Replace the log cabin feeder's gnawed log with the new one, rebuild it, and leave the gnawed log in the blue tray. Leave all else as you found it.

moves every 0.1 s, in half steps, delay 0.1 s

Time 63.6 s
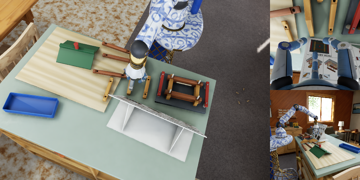C560 R518722391497600502565503424051t500466647i529517647m471517647e559623451

R593498487502538497500
R593500487501538498500e554492499
R592504488501538498500
R593506487501538498500
R592510488501538498500
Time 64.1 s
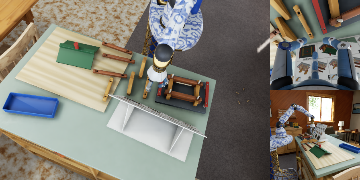C560 R543721387499600503534503406051t500466647i529517647m471517647e573620451

R592512488503538499500
R593514487503538499500
R591516486500538500500
R590520487500538500500
R584528491501536498500
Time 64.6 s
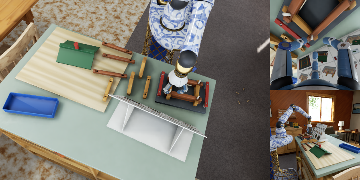C560 R568724384500600504499504400051t500466647i529517647m471517647e585621450

R569538491501532498500
R541550493500520500500
R514556499
R501546505
R499530509
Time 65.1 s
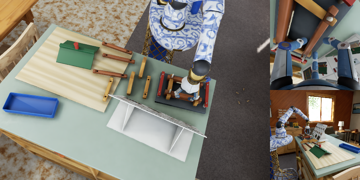C560 R583735382501600505476505403051t500466647i529517647m471517647e593627445

R500516507
hold
hold
R500502500
Rt500510500i491495500m508495500
Rt500508503i492496501m508495501
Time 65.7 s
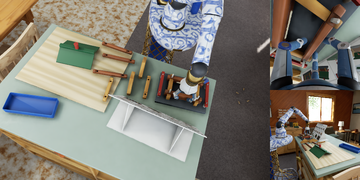C560 R583739383501600505477505403051t500466647i529517647m471517647e593628444

Rt500508503i492495501m508495501
Rt500511501i492495500m509495499
Rt500514498i491494499m510493498
Rt500514497i491493498m510492497
Rt500517495i493493498m510490496
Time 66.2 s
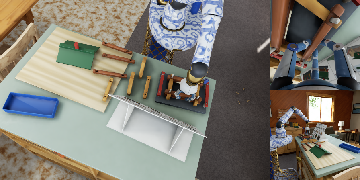C560 R583739383501600505477505403027t500480650i519513649m482512648e593628444

Rt500519494m510487495
Rt500521491m510485492
Rt500525488m509483493
hold
hold
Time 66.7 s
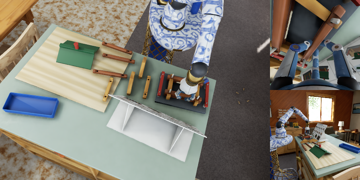C560 R583739383501600505477505403023t500483650i517514649m484513648e593628444

R500486500t500512495m501494498
R500468500t500519491m502491496
R500450500t500525486m502487495e506478522
R499436502t500526486m504484494
R493420505t500526485m507482493
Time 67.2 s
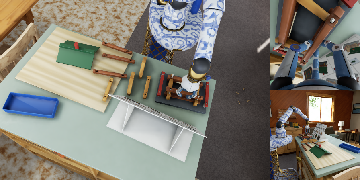C560 R583731383501600505477505403024t500485649i517515649m483514647e593625447

R481410510t500526484
R454420524500498500500
R430438538
R412462549500498500500
R403482553500498500500
